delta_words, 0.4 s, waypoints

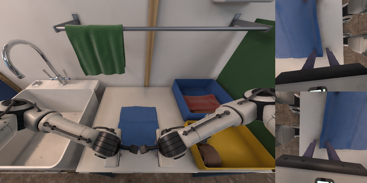R 105 561 128, 0 99 17, 1 -17 99, 44. L -95 561 129, 0 98 17, -1 17 -98, 44. Base. Head 0 45. Camera 1358, 0 71 71, 100 0 0

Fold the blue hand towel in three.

R right 0 tipaway 0 close 5 L tipaway 0 close 8 B500500500 E501500
